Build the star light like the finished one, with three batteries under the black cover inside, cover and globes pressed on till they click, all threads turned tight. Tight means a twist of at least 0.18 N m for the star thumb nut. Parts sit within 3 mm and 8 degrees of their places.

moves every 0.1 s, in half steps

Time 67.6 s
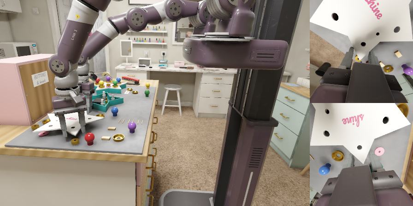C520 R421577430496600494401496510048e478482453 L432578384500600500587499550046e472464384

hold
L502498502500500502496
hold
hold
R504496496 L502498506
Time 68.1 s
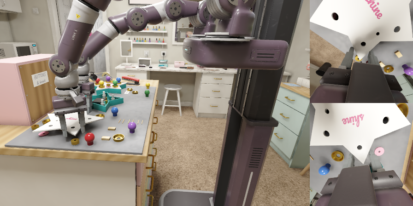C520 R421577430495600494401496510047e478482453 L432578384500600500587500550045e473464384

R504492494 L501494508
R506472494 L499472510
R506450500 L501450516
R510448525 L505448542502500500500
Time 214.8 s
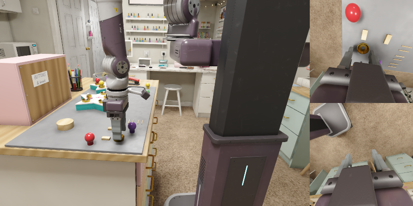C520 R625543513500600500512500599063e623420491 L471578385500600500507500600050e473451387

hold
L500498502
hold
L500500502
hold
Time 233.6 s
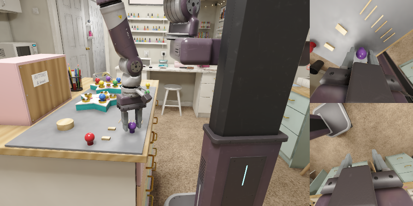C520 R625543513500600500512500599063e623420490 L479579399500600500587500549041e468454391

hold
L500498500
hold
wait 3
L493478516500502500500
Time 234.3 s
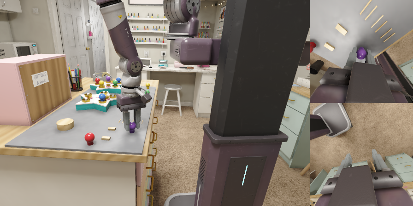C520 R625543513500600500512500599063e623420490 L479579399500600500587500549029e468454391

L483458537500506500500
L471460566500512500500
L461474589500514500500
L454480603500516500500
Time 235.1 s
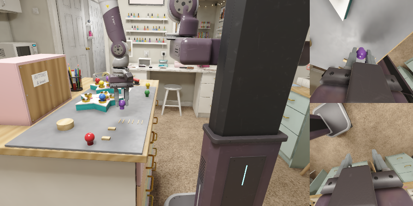C520 R625544513500600500512500599063e623420490 L464568433500600499595500531029e459441434

L457480601502516500500
L455480601502516500500
L455480599502516500500
L455484599502518500500
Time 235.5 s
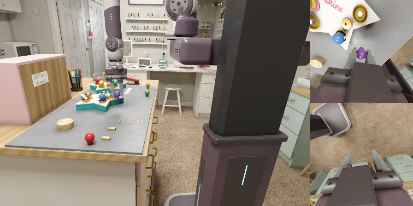C520 R625544513500600500512500599063e623420490 L454565454500600500598500520029e461438452

L453486599500518500500
L460494585500514500500
L473502562502510500500
L485504535
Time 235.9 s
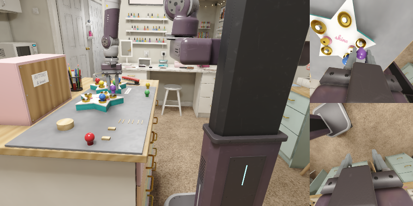C520 R625544513500600500512500599063e623420490 L447563470501600499599500510029e464440462

hold
hold
hold
hold
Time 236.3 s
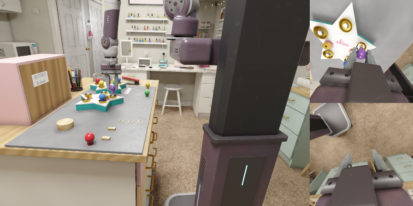C520 R625544513500600500512500599063e623420490 L445564473500600500600500509029e464440463

hold
hold
hold
hold
L502504496
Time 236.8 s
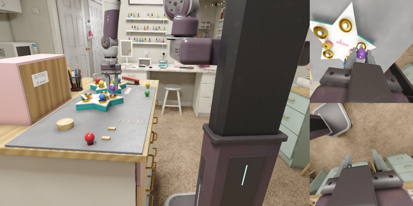C520 R625544513500600500512500599063e623420490 L445564473500600500600500509029e464440463

L502512496
L500514496
L500512498
L502510498
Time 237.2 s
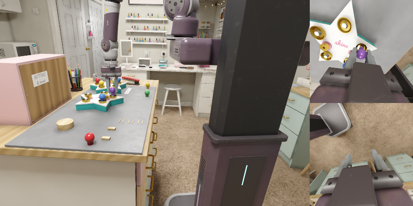C520 R625544513500600500512500599063e623420490 L445567473500600500600500509029e462443463

L502506498
L502508498
L502510498
L502506498
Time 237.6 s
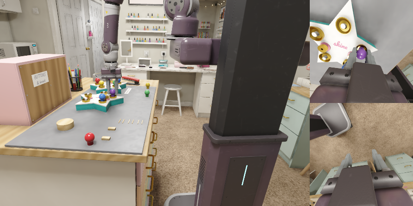C520 R625544513500600500512500599063e623420490 L445570473500600500600500509029e462445464

hold
hold
L502510498
L502520498
L502520498
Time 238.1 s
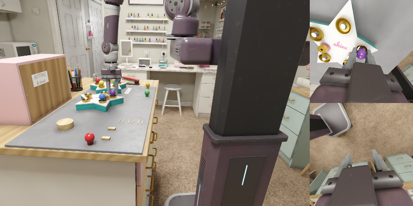C520 R626544513500600500512500599063e623420491 L445570473500600500600500509029e462446464

L502518496500500500500
L502510496
L502502496
L502500496
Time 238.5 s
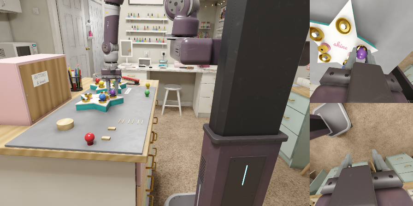C520 R625544513500600500512500599063e623421490 L445570473500600500600500509029e462445464

hold
hold
L502498498500500500512
hold
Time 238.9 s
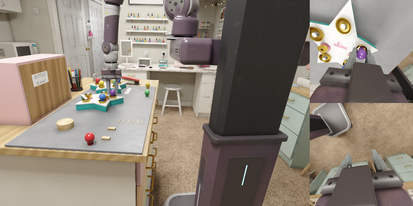C520 R625544513500600500512500599063e623420490 L445570473499600500600501509029e462445464

hold
L502498498
L502484498
L502460498
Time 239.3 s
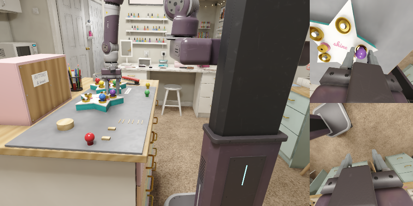C520 R625544513500600500512500599063e623420490 L445569473500600500600500509041e462444464

L515448509
L540452527
L561470545
L574494556
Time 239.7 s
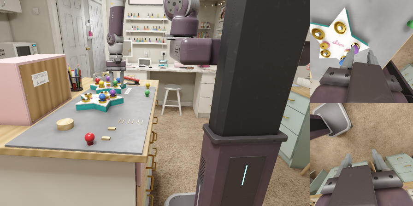C520 R625543513500600500512500599063e623420490 L452560478499600500600501509041e469436467

L580512560
L582520558
L580522558
L580522556
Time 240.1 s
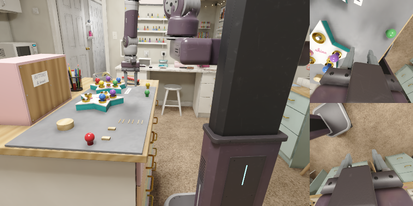C520 R625544513500600500512500599063e623420490 L467563490499600499600501509041e480438479

L580524556
L578524558
L570520551
L559516540
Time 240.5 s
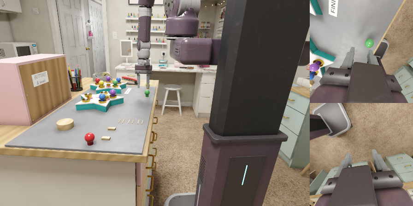C520 R626544513500600500512500599063e623420490 L483568502499600499600501509041e492443490

L538510525
L517504511
hold
hold
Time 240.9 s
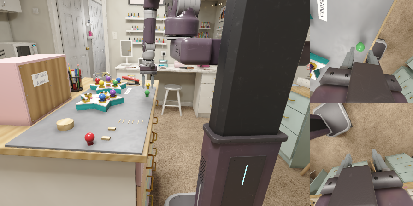C520 R626544513500600500512500599063e623420490 L489570507499600500600501509041e496444492

hold
hold
L498516500
L494532502
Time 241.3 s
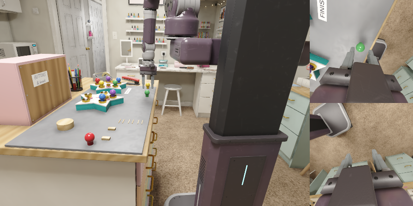C520 R626544513500600500512500599063e623420490 L489570507499600500600501509041e496446493

L496538500
L498536498
L500524498
L500512498
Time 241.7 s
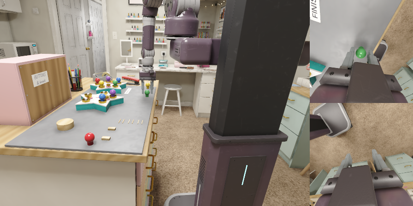C520 R625544513500600500512500599063e623420490 L488578507500600500600500509041e494453494

hold
hold
hold
L500498500500500500474
hold
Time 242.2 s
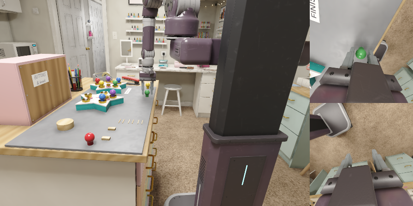C520 R626544513500600500512500599063e623420490 L488579507500600500600500509041e494453495

hold
hold
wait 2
L489474489
L472452478
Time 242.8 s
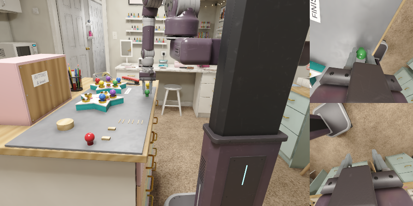C520 R626544513500600500512500599063e623420490 L487577507499600500600501509029e494451494

L449446462
L428452447
L416456440
L414456440
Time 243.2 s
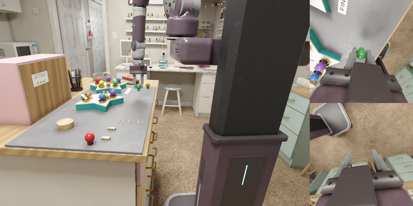C520 R626544513500600500512500599063e623420490 L474567497500600501600500509029e483442484

L416456440
L416458438
L414462438
L414470438
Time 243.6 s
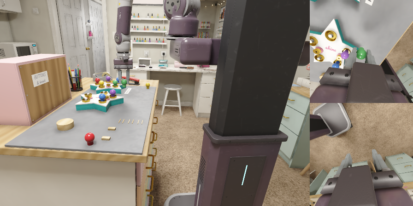C520 R625544513500600500512500599063e623420490 L456558485500600501600500509029e473435470

L412482435
L410494435
L410506435
L410514435
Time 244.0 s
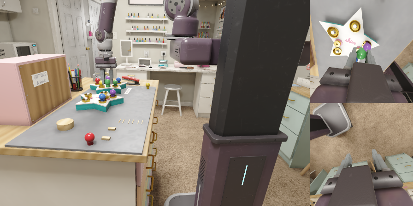C520 R625544513500600500512500599063e623420490 L437557471500600500600500509029e463436459

L412522435
L416528438
L430528449500500502500
L447522460
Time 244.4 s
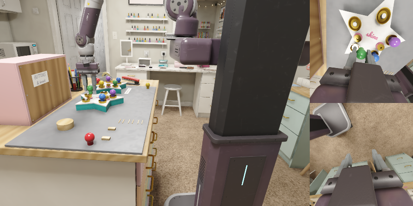C520 R625544513500600500512500599063e623420490 L420562459501600500600499509029e454445449

L472512478
hold
hold
hold
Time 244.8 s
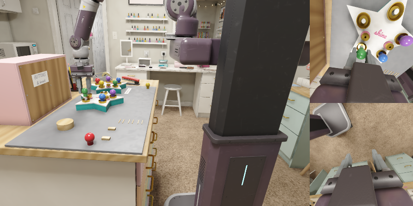C520 R625544513500600500512500599063e623421490 L416564457500600500600500509029e452448447

L502506496
L502514496
L504514498
L502510498
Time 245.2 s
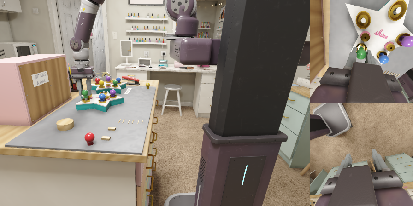C520 R625543513500600500512500599063e623420490 L416566456500600500600500509029e451450448

L502508498
L502506498
L502508498
L502510498
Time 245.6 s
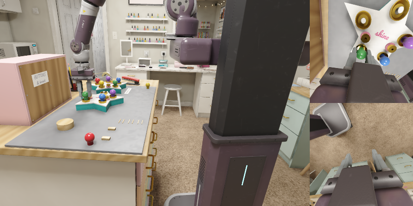C520 R625544513500600500512500599063e623420490 L416569456500600500600500509029e451452448

L502506498
hold
hold
L502512498
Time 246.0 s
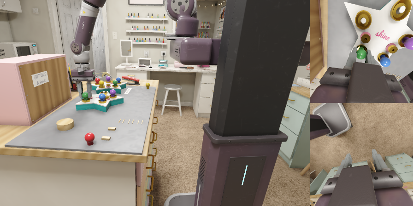C520 R625544513500600500512500599063e623420490 L416569456500600500600500509029e451452448

L502522498
L504524498
L504520498
L502512498
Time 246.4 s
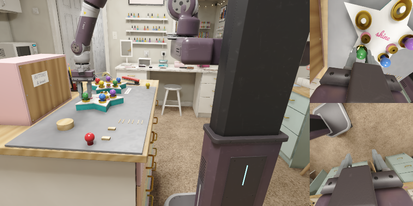C520 R626544513500600500512500599063e623421491 L416570456499600500600501509029e450453448

L504502498
hold
L504500498
hold
hold
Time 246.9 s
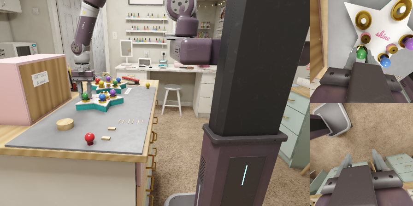C520 R625544513500600500512500599063e623421490 L416570456499600500600501509029e451452448

L502500498500500498512
hold
hold
hold
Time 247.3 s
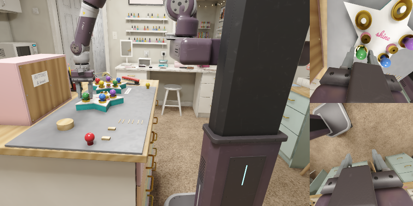C520 R625543513500600500512500599063e623420490 L416570456500600500600500509041e450453448

L504482498
L504454498
L510444479
L524458444
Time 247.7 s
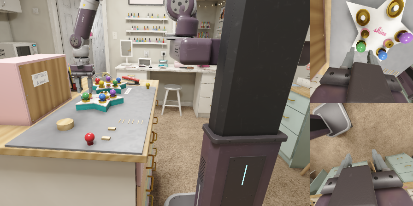C520 R625544513500600500512500599063e623420490 L417562453500600500600500509041e452446446

L534480416
L539498401
L541510399
L541512399
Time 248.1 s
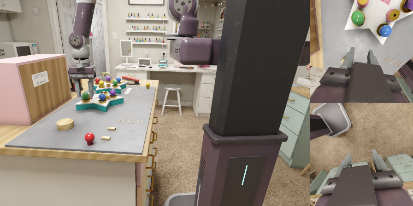C520 R625543513500600500512500599063e623420490 L424562436500600501600500509041e454441434

L541512399
L544514397
L544514395
L542512397
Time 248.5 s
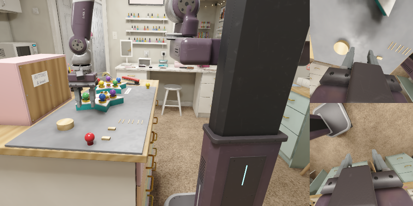C520 R625543513500600500512500599063e623420490 L434565412500600501600500509041e455441418

L542514397
L541514399
L543514399
L543512399
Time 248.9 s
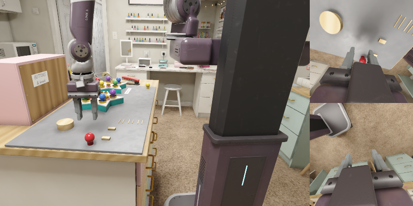C520 R625543513500600500512500599063e623420490 L441568393500600501600500509041e460444401

L539512407
L532510424
L520506451
L510502479
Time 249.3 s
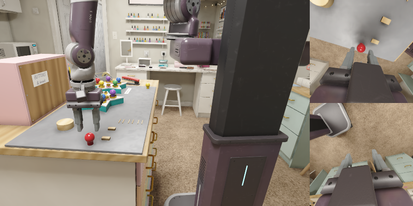C520 R625543512500600501512499599063e623420490 L448570377500600501600500509041e465446390

hold
hold
hold
hold
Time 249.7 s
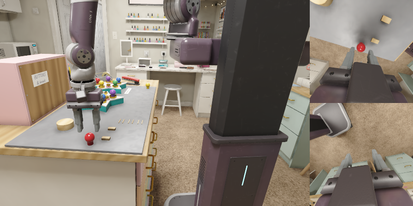C520 R625543513500600500512500599063e623420490 L448570377500600500600500509041e465446389

hold
hold
hold
L500516502
L500532504
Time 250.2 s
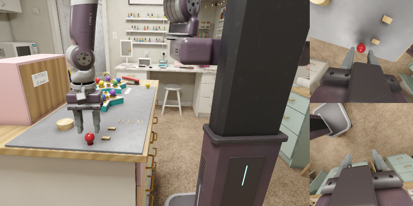C520 R625543513500600500512500599063e623420490 L448571377500600500600500509041e465448389

L500538504
L500534502
L502524500
L502512500
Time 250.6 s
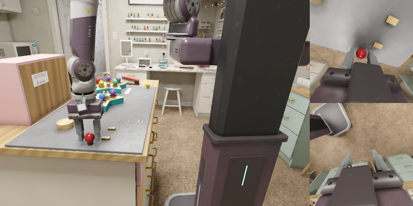C520 R625543513500600500512500599063e623420490 L448579377500600501600500509041e463454388

hold
hold
L502498500498500500474
hold
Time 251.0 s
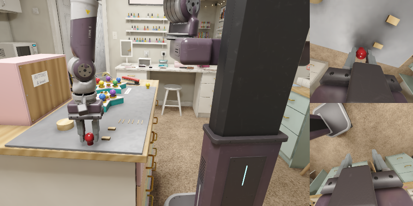C520 R625543513500600500512500599063e623420490 L448579377500600500600500509030e463455388

L502498502
hold
hold
hold
L499476516
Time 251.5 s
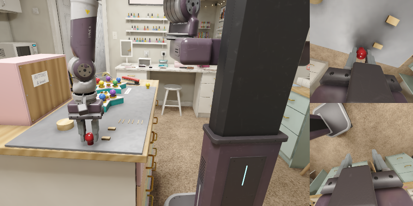C520 R625543513500600500512500599063e623420490 L448579378500600500600500509029e463455389

L495456536
L491454566
L487462591
L484468603
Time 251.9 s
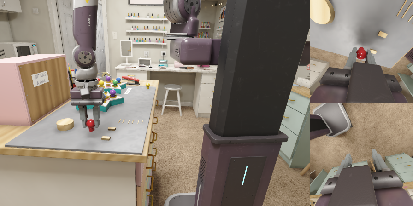C520 R625543512500600501512499599063e623420490 L446571390500600499600500509029e461446399

L484470607
L484470605
L484470603
L486470603
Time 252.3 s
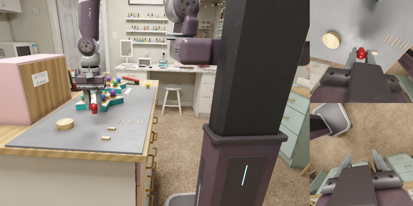C520 R625543513500600500512500599063e623420490 L442565409500600499600500509029e458440416

L486470605
L484470605
L484470605
L486474605
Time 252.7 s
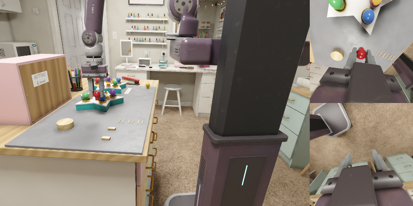C520 R625544513500600500512500599063e623420490 L438559434500600499600500509029e459435434

L484480609
L484488609
L482496609
L484506607
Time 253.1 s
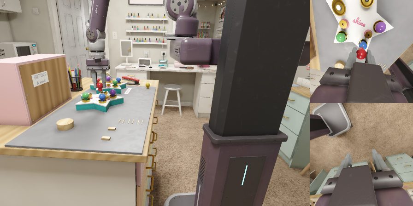C520 R625544513500600500512500599063e623420490 L435556457500600498600500509029e461435449

L484514605504500500500
L484524603
L485528597
L488526583
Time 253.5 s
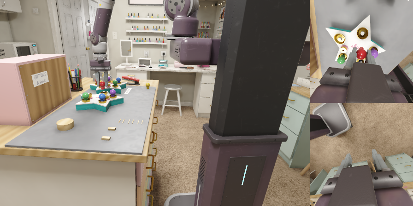C520 R625544513500600500512500599063e623420490 L431561478500600499600500509029e461443463

L491520564
L495510536
hold
hold
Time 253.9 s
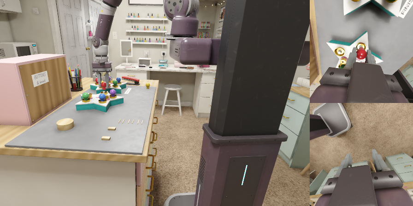C520 R625544513500600500512500599063e623420490 L430564487500600500600500509029e461448468

hold
hold
hold
L500506498
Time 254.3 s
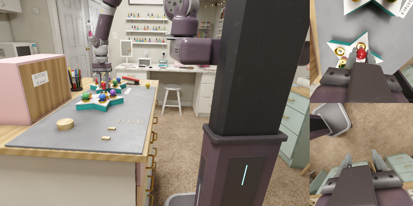C520 R625544513500600500512500599063e623420490 L430564487500600500600500509029e461448468

L500514496
L500514496
L500510498
L502508498
